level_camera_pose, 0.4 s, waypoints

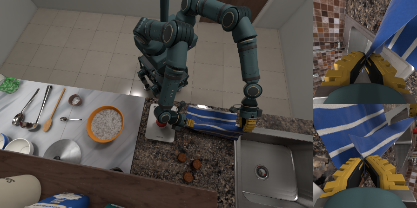R 157 763 159, 77 63 -10, 56 -74 -36, 0. L 423 718 119, -2 56 -83, 0 83 56, 0. Camera 840, -3 94 34, 100 3 0
R539691290577563490556426464000 L606679280498556417500583556000

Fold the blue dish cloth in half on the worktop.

R539694294575566495562427471000 L607688288493563423506578563000
